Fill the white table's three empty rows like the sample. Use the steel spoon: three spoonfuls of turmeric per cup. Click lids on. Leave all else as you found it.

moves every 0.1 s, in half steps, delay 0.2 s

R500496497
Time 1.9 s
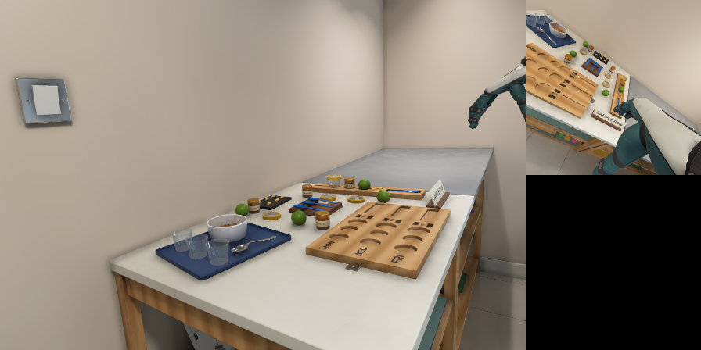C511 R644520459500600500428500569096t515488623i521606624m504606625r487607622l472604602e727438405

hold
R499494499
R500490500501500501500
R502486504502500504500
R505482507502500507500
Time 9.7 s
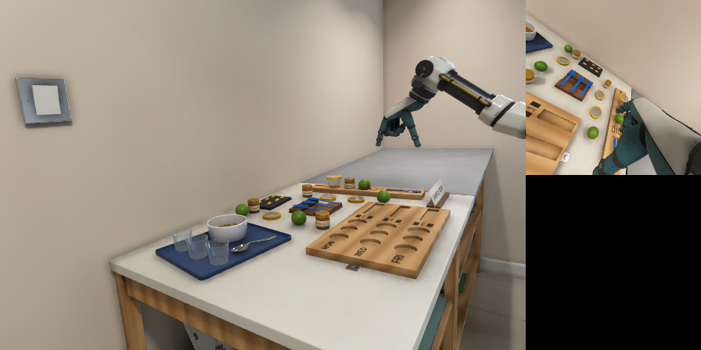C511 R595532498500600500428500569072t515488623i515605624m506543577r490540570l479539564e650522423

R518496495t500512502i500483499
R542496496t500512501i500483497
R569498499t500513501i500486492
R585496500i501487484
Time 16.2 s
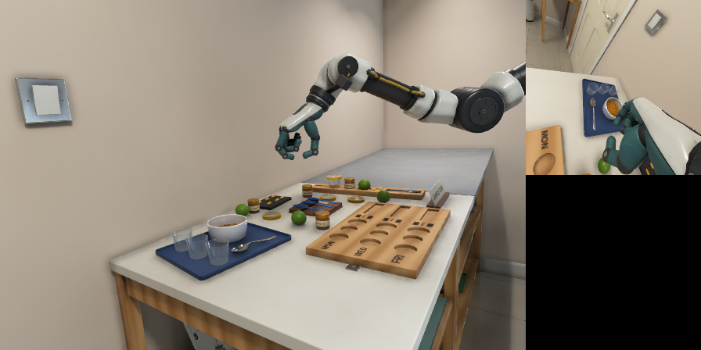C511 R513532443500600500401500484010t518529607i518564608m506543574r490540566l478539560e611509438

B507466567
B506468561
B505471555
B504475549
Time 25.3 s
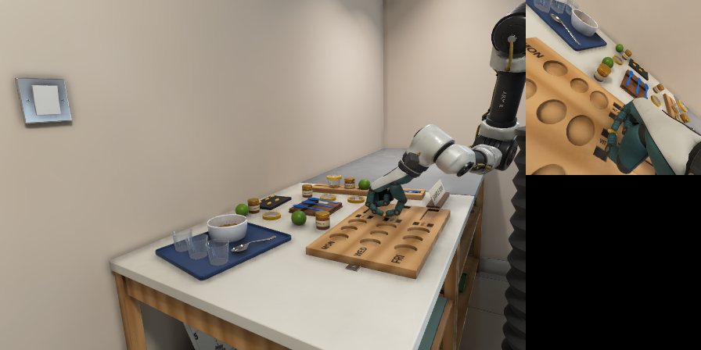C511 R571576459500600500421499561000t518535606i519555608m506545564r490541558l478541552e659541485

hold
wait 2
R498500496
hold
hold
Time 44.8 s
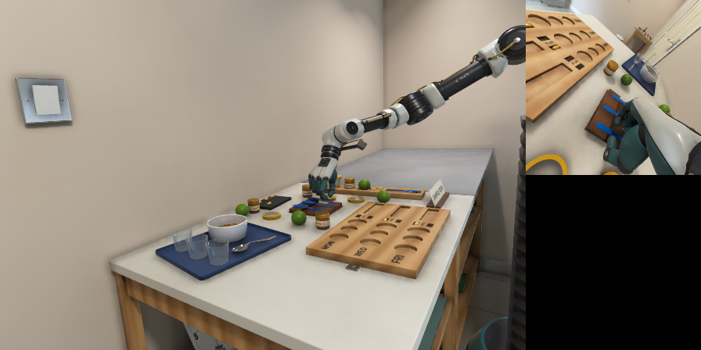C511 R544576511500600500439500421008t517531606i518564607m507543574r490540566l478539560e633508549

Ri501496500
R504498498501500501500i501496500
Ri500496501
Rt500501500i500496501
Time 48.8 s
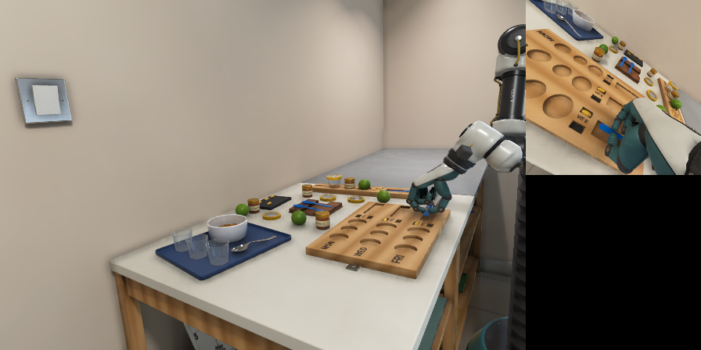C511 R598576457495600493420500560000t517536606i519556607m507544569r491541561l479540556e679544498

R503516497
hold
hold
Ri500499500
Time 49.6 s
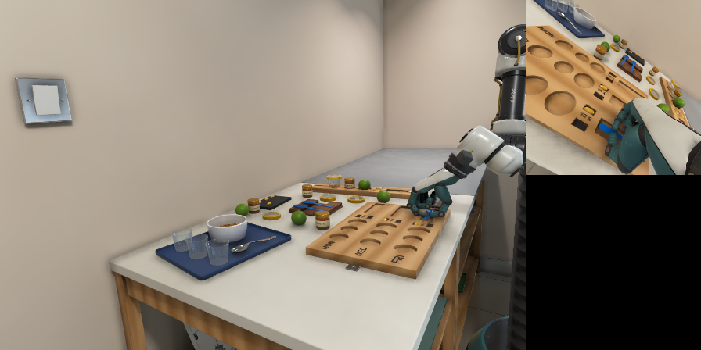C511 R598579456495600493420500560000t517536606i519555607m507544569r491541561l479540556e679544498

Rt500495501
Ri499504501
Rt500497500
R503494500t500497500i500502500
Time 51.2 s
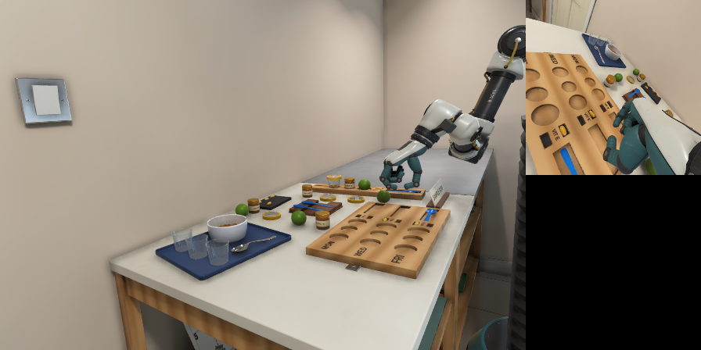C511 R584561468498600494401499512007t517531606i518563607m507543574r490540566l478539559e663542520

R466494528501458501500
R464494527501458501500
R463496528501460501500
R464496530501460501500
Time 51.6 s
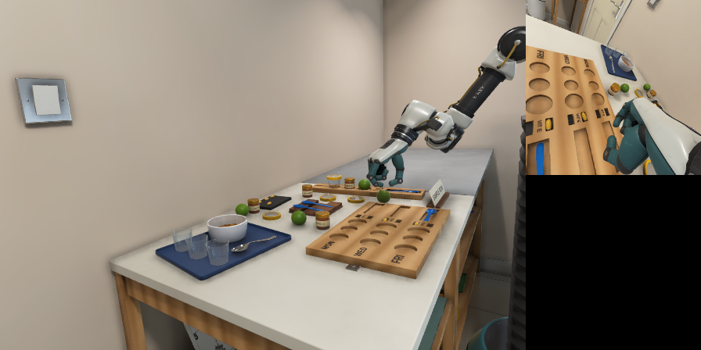C511 R576560474499600495402498483007t517531606i518563607m507543574r490540566l478539559e653533539

R464496530503460500500
R466496528503460500500
R463496528501460501500
R464498527501460501500
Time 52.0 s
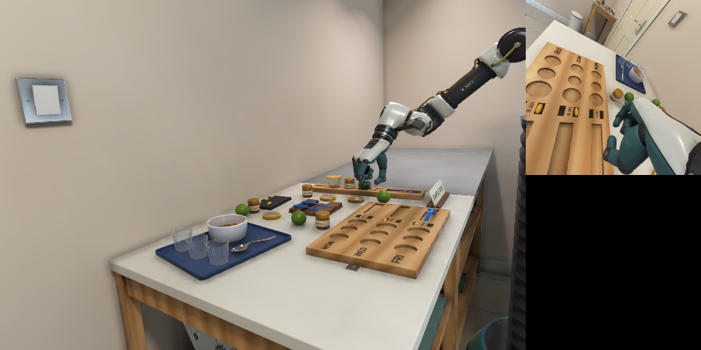C511 R569560480500600497410499456007t517531606i518563607m507543574r490540566l478539559e644519553

R463498528501460501500
R463496528501460501500
R464496530501460501500
R466496528503460500500
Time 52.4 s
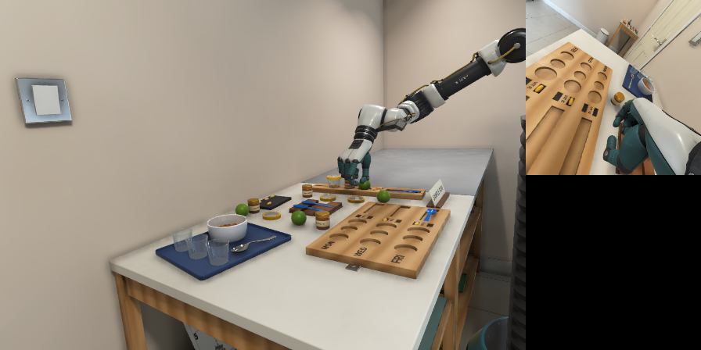C511 R561560486500600498427499432007t517531606i518563607m507543574r490540566l478539559e638507559

R467496527503462500500
R471496522501464501500
R485496513501476501500
hold
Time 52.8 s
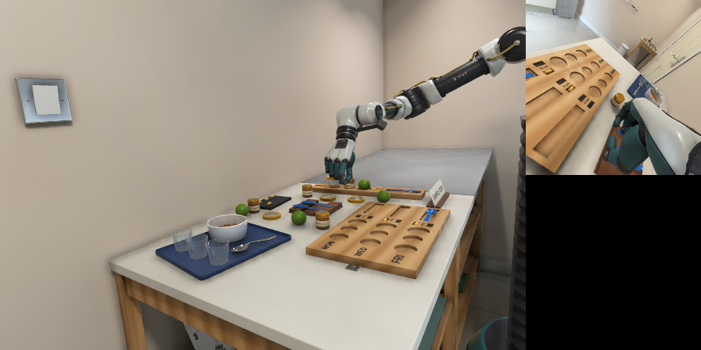C511 R553560492500600500447500415007t517531606i518563607m507543574r490540566l478539559e633503556

hold
hold
B503500498
B511501491
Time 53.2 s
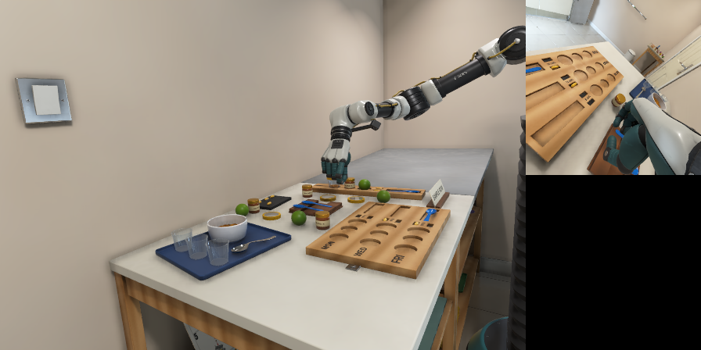C511 R552560493500600500454500411007t517531606i518563607m507543574r490540566l478539559e632503553

B522502481
B533503473
B540503467
B543503464
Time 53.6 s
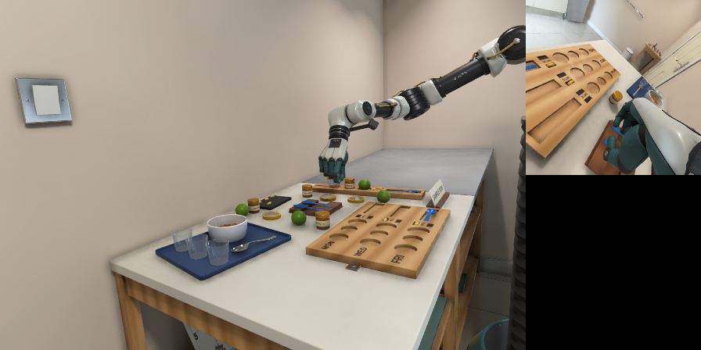C511 R549560496500600500451500413007t517531606i518563607m507543574r490540566l478539559e631503552

B542503465
B537503469
B528502476
B517501485
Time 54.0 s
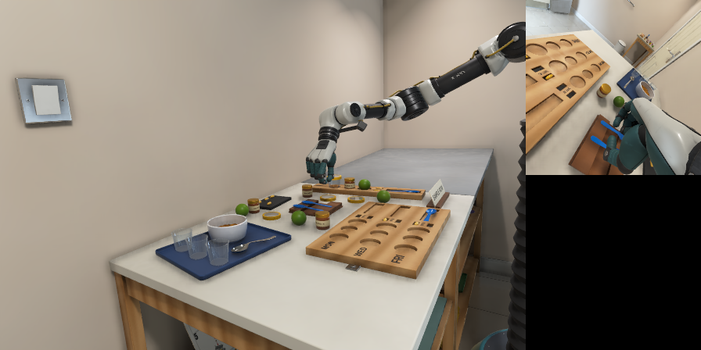C511 R540560499500600500442500418007t517531606i518563607m507543574r490540566l478539559e628503547

hold
hold
hold
hold
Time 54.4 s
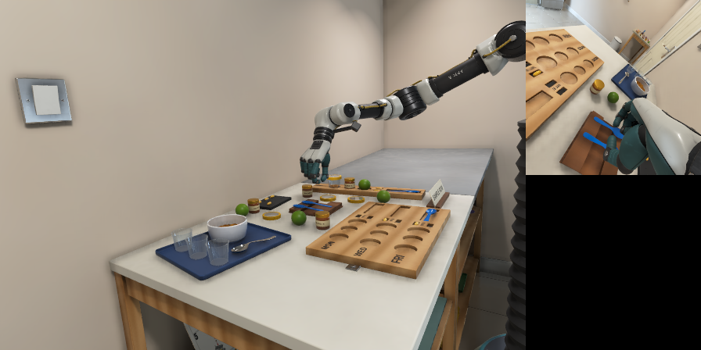C511 R536560501500600500439500420007t517531606i518563607m507543574r490540566l478539559e626503546

hold
hold
hold
hold
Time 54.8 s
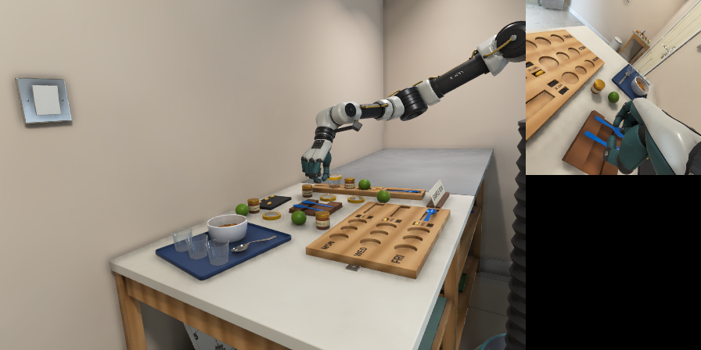C511 R537560501500600500440500420007t517531606i518563607m507543574r490540566l478539559e626503546

hold
R506534503
R504570504
R506582503
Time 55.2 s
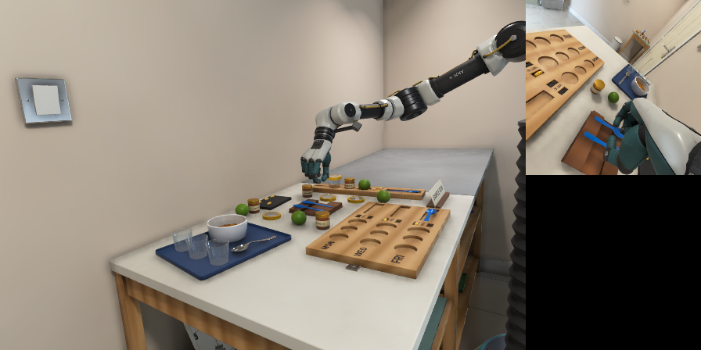C511 R537560501500600500440500420007t517531606i518563607m507543574r490540566l478539559e626503546

R503562500
R504534498
hold
hold
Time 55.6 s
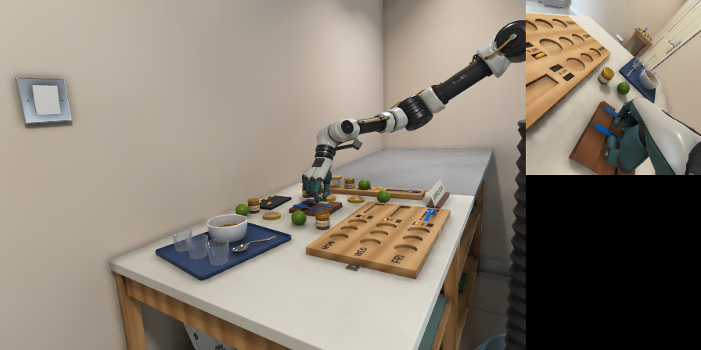C511 R537576502500600500440500420007t517531606i518563607m507543574r490540566l478539559e627512539

hold
hold
R500510497500502500500
R500520494t500505500i500496500
R501518493500502500500
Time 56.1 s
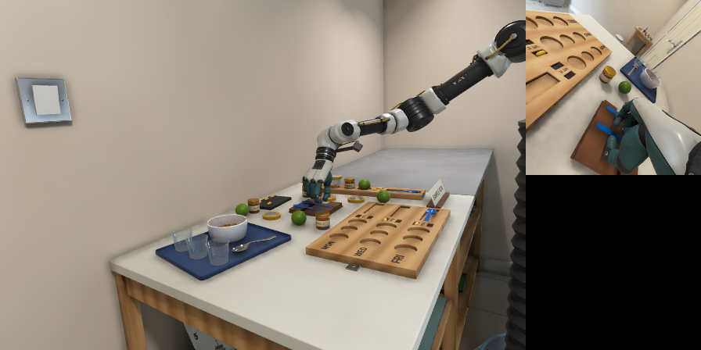C511 R537576502500600500440500420007t517531606i518563607m507543574r490540566l478539559e628513539

Ri500496500
Ri500496501
Rt500501500i500496501
Rt500501500i500496500
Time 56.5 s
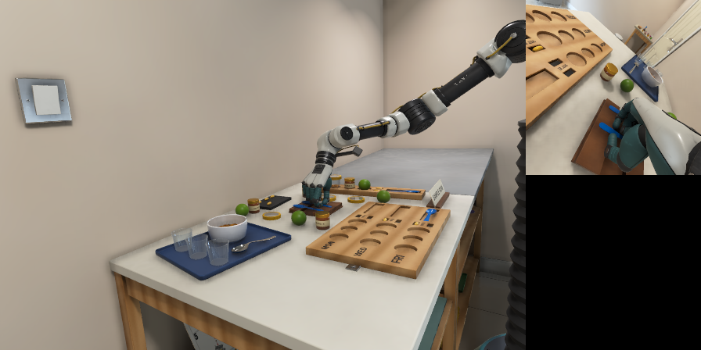C511 R537579501500600500439500421001t517535606i518559607m507543574r490540566l478539559e627515536

Rt500498500i500499500
Rt500500499i500498499m499500499r500500499
R503496500m500500498r500500497l501500498
R503488500t500502499i500498499m500500497
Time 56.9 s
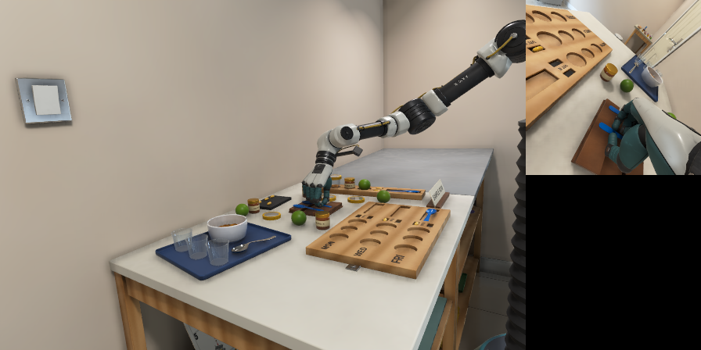C511 R537579501500600500439500421000t517535606i519556608m507543574r490540566l478539559e627515536

R504476498500504500500i500498499m500500497r500500497l501500497
R518470489500516500500r500501498
R533472479497530500500m500501498r500501498
R544478470497538500500l500501499
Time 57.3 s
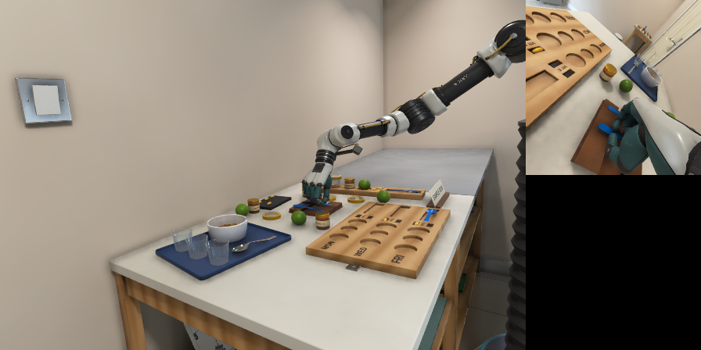C511 R537578501500600500438500422000t517535606i519555607m507543571r490540563l479540557e628514537

R546484469497540500500
R544492467497540500500m500500499
R544496467496540499500
R544498467496542499500
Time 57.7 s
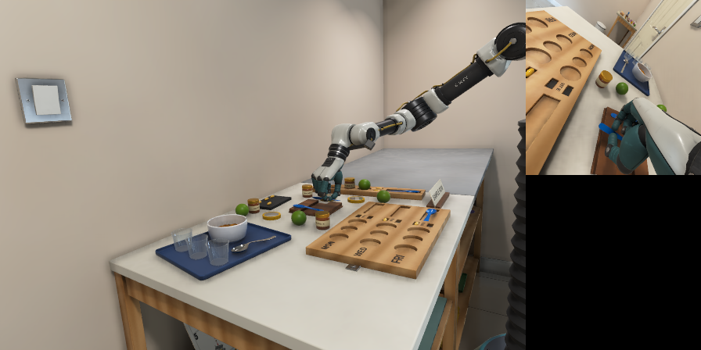C511 R544574496500600499421499439000t517535606i519555607m507544569r490541561l479540555e635513547

R546498469497542500500
R544496470497542500500
R544496470497542500500
R543498469499542499500
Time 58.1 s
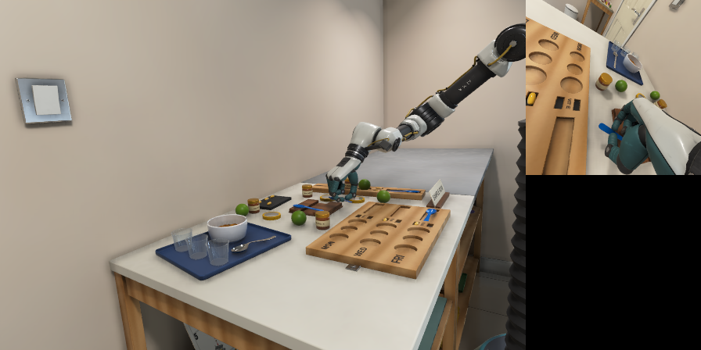C511 R553574490499600497407498463000t517535606i519555607m507544568r490541561l479540555e642519547

R544498467499540499500
R544496467499540499500
R543498469499540499500
R543498469497540500500
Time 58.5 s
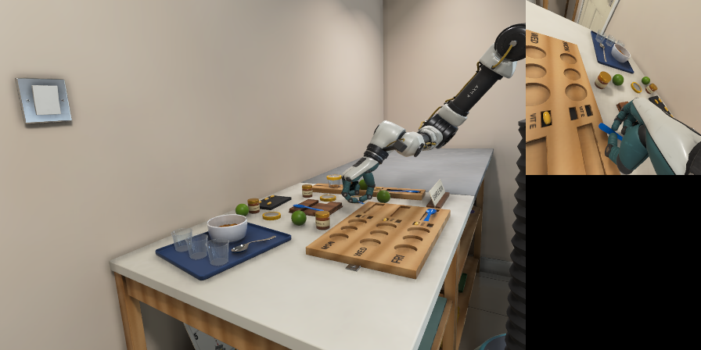C511 R562573483498600495400498492000t517535606i519555607m507544568r490541561l479540555e650530539

R543498469497540500500
R544498467499540499500
R544500467499542499500
R543500469499540499500
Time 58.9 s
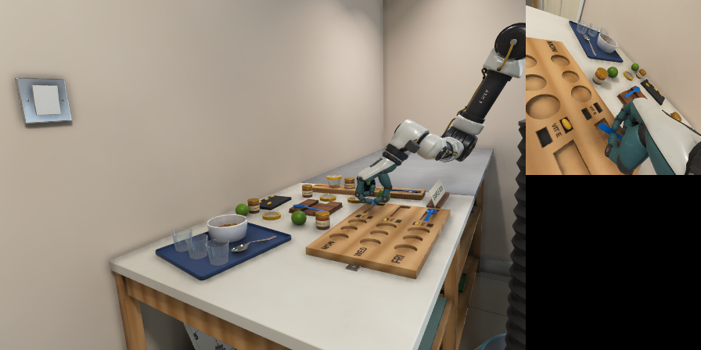C511 R571573477497600493403498524000t517535606i519555607m507544568r490541561l479540555e661543520

R544502470499540499500
R540508472499536499500
R534512475500532500500
R522508485500520500500
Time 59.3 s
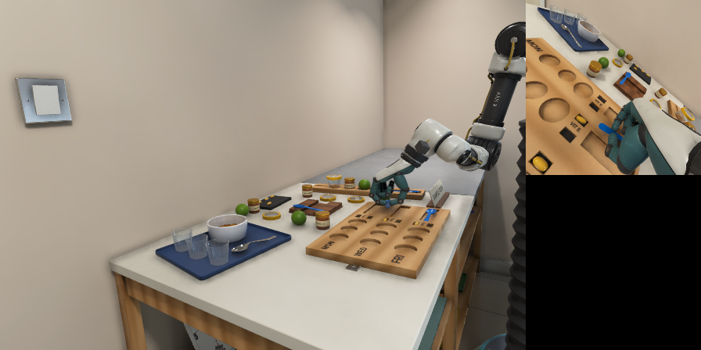C511 R579574471496600493412500548000t517535606i519555607m507544568r490541561l479540555e667547507

hold
hold
R500498500
Rt501503499i500499500
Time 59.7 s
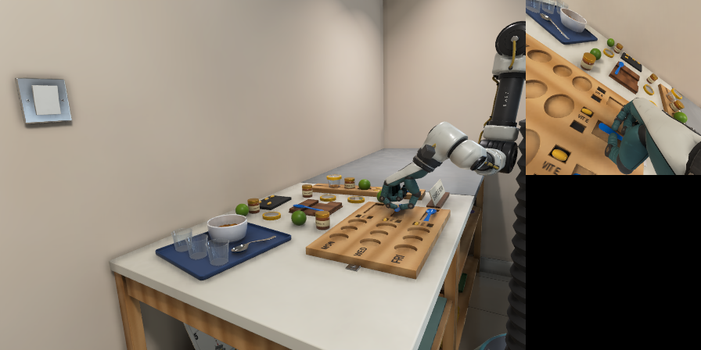C511 R584576468495600493421500561000t517535606i519555607m507544568r490541561l479540555e671548499

hold
hold
R500498500
hold
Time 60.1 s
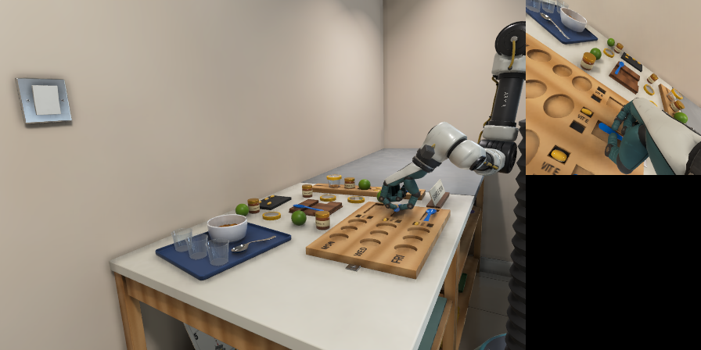C511 R583576468495600493421500561000t518536606i519555608m507544568r490541561l479540555e671548499

R500498500
hold
hold
R501508499500496500500
R504518498500492500500
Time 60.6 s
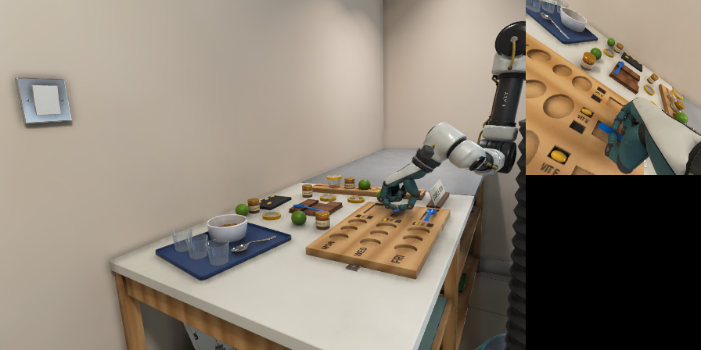C511 R583576468495600493421500561000t518536606i519555608m507544568r490541561l479540555e671548499

R504516501
R503504500
hold
hold
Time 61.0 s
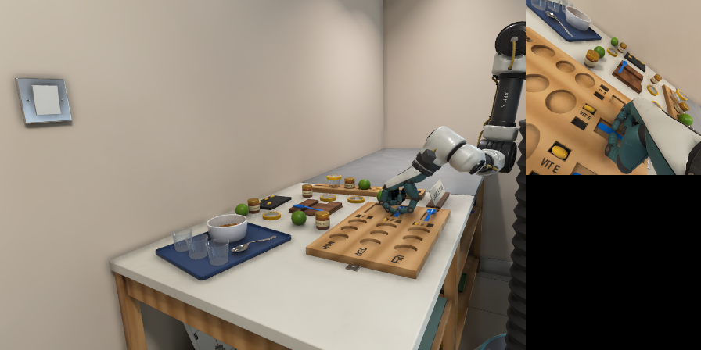C511 R583579468495600493418500558000t518536606i519555608m507544568r490541561l479540555e672548501

Rt500501500
Rt500499500i500499500
Rt500498500i500502500
Rt500495501i499505500
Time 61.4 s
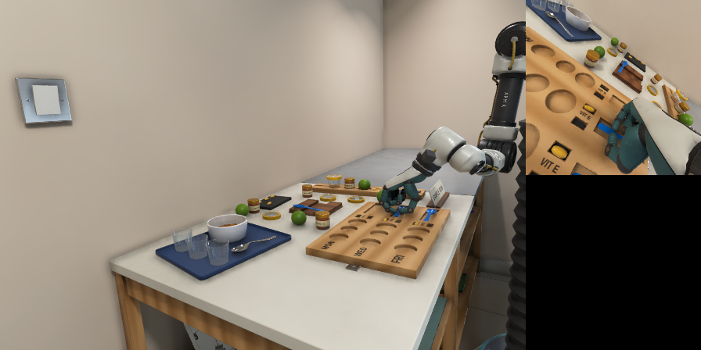C511 R583579468495600493418500558000t518536606i519555608m507544568r490541561l479540555e672548501

Rt500495500i499509500m500500502r500500501l500500501
Rt500497500i499509500r500500502l500500502
Ri499508501m500500502
Rm500500504r500500502l500500502
